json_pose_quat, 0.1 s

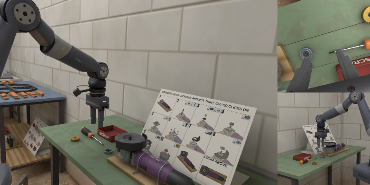R 468 250 119, 1 1 -100, -41 91 0, 46. Camera 348 -617 411, 32 93 -17, 95 -32 6
{"arm": {"position": [0.468, 0.250, 0.119], "rotation": [0.004, -0.208, 0.978, 0.003], "gripper": 0.046}}

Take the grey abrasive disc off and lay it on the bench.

{"arm": {"position": [0.500, 0.210, 0.127], "rotation": [0.004, -0.208, 0.978, -0.003]}}
